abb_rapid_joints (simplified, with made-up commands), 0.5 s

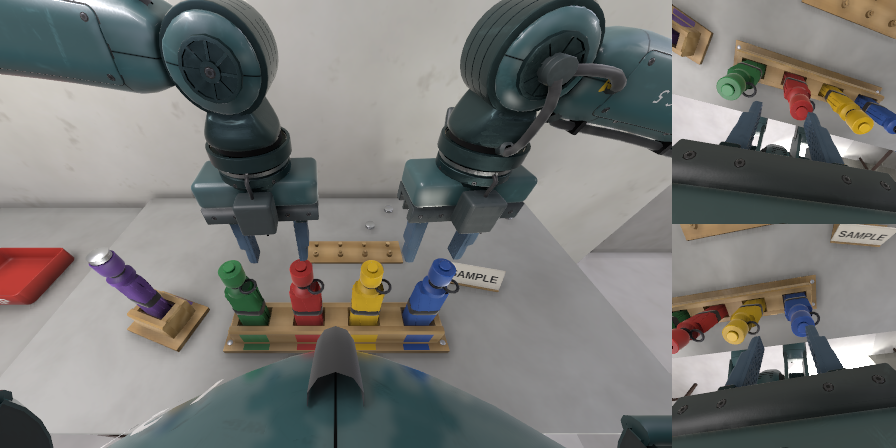R joints 101 41 -76 128 -69 101 -95, 308 -125 254, 0 1 -100, 8 -100 -1, 52. L joints 124 31 -100 124 119 -82 92, 308 74 253, 0 0 -100, 6 -100 0, 52. Torso joints 348. Base. Head 0 45. Camera 111 0 498, 71 0 -71, 0 -100 0
T_ROB_R: MoveAbsJ [101.2,41.4,-75.7,128.1,-69.3,101.2,-94.6], v10, fine, tool0;
T_ROB_R: g_MoveTo 51.9;
T_ROB_L: MoveAbsJ [124.1,30.9,-99.5,123.8,119.0,-81.7,91.9], v10, fine, tool0;
T_ROB_L: g_MoveTo 52.4;
Set_torso [348.1];
Set_base [0.0,0.0,0.0];
Set_head [-0.1,45.0];

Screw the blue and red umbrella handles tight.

T_ROB_R: MoveAbsJ [99.6,46.1,-74.6,129.9,-69.9,102.3,-149.1], v50, fine, tool0;
T_ROB_L: MoveAbsJ [131.4,24.6,-107.2,121.5,123.9,-73.9,142.5], v80, fine, tool0;
Set_torso [347.0];
